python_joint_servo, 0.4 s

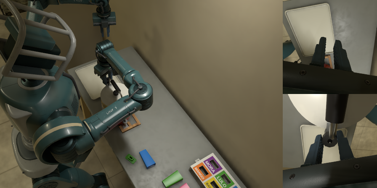R joints 94 -9 -93 90 -87 86 -15, 331 138 186, 0 1 -100, -92 -39 -1, 27. L joints 116 72 -111 105 -81 93 103, 420 380 247, 0 0 -100, 95 -31 0, 16. Torso joints 400. Base. Camera 63 -684 1214, 29 53 -80, 90 -44 4
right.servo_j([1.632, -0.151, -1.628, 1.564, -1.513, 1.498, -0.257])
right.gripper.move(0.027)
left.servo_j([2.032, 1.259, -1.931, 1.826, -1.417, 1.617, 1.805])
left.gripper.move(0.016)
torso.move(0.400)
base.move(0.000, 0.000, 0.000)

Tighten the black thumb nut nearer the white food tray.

right.servo_j([1.650, -0.155, -1.645, 1.562, -1.497, 1.484, 0.660])
right.gripper.move(0.017)
